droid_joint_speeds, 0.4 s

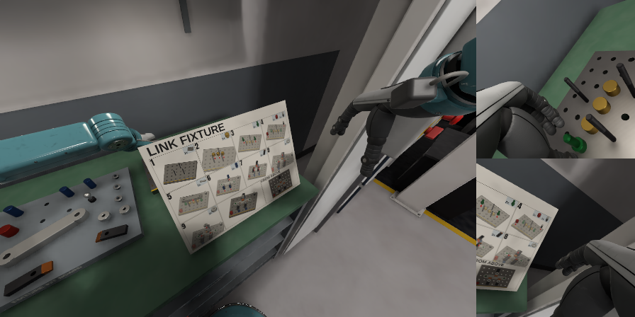R joints 115 58 -69 135 84 -100 75, 405 -208 278, 0 0 -100, 100 0 0, 96, tips 15 -12 123, 21 106 124, 4 106 125. L joints 89 60 -88 105 48 -68 69, 574 315 72, 3 -1 -100, -97 -24 -3, 36, tips 15 -18 125, 21 -70 126, 4 -69 125. Torso joints 277. Base. Camera 162 2 476, 72 2 -69, 3 -100 0

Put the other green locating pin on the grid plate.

[0.00, 0.00, 0.00, 0.00, 0.00, 0.00, 0.00, 0.00, 0.000, 0.000, 0.000, 0.000, 0.000, 0.000, 0.000, 0.000, 0.000, 0.13, 0.28, 0.02, 0.22, 0.04, -0.39, 0.37, 0.68, 0.000, -0.004, -0.001, 0.000, 0.000, 0.000, 0.000, 0.000, 0.000, 0.001, 0.000, 0.000, 0.000]
